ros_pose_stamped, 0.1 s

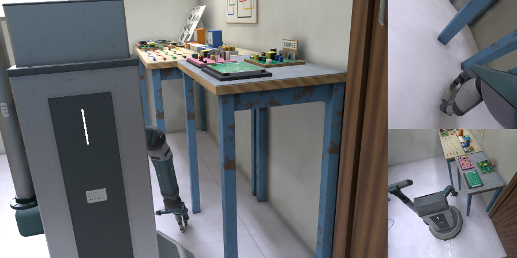R 501 -329 15, -6 -11 -99, 88 -47 0, 27, tips 15 18 124, 15 76 125, 6 44 75. Base. Camera -927 -64 993, 92 -22 -31, -25 -97 -6
pose: {position: {x: 0.5014, y: -0.3294, z: 0.0148}, orientation: {x: 0.855, y: 0.514, z: -0.055, w: 0.032}}
gripper: {position: 0.0274}
thumb: {thumb_x: 0.0151, thumb_y: 0.0177, thumb_z: 0.1242}
index: {index_x: 0.0152, index_y: 0.0761, index_z: 0.1251}
middle: {middle_x: 0.0062, middle_y: 0.0439, middle_z: 0.0746}
base: {forward: 0.0000, left: 0.0000, turn_left: 0.000}

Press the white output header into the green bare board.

pose: {position: {x: 0.5004, y: -0.3276, z: 0.0177}, orientation: {x: 0.848, y: 0.525, z: -0.063, w: 0.037}}
gripper: {position: 0.0275}
thumb: {thumb_x: 0.0146, thumb_y: 0.0193, thumb_z: 0.1241}
index: {index_x: 0.0152, index_y: 0.0813, index_z: 0.1260}
middle: {middle_x: 0.0062, middle_y: 0.0439, middle_z: 0.0747}
